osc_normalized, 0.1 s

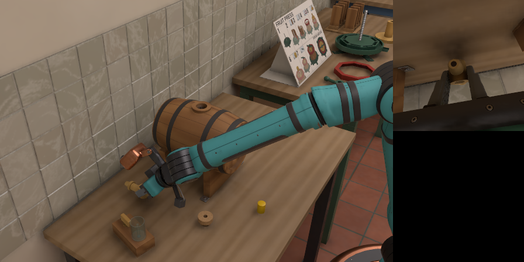R 775 388 46, 69 6 -72, -9 100 0, 30. Camera 56 1030 898, 52 -65 -56, -78 -62 -1

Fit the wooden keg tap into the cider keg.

[-0.156, -0.068, 0.049, 0.000, 0.000, 0.000, 0.99]
